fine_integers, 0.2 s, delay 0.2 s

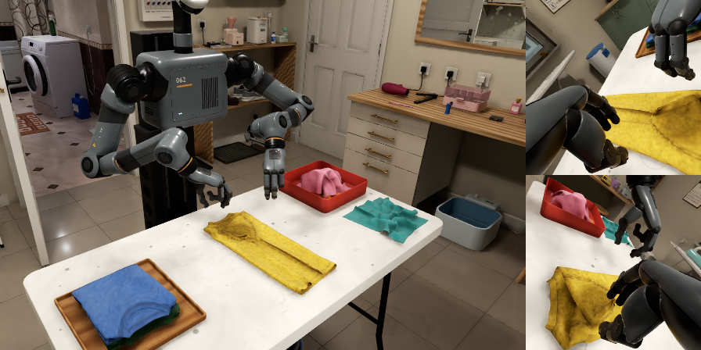R 382 -129 121, 6 8 -99, 62 78 10, 35, tips 16 21 123, 26 73 125, 6 73 124, -13 41 67. L 473 24 145, 10 -3 -99, -73 68 -9, 36, tips 17 -21 123, 26 -73 124, 6 -73 125, -13 -40 67. Base. Camera 1250 -775 735, -64 63 -43, 69 73 4
38170,-12891,12074,10252,29384,1525,3508,1630,2126,12317,2588,7285,12491,560,7284,12446,-1314,4060,6655,47264,2391,14495,-12268,28078,-1012,3565,1657,-2075,12345,2589,-7285,12448,560,-7296,12461,-1310,-4025,6677,0,0,0

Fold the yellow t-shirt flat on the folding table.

38034,-12349,11151,12617,28325,1477,3521,1636,2110,12318,2579,7287,12489,560,7203,12440,-1347,4055,6583,42100,1942,12081,-13983,27475,-1117,3539,1672,-2119,12349,2574,-7218,12444,560,-7232,12452,-1348,-4016,6642,13,-2,2
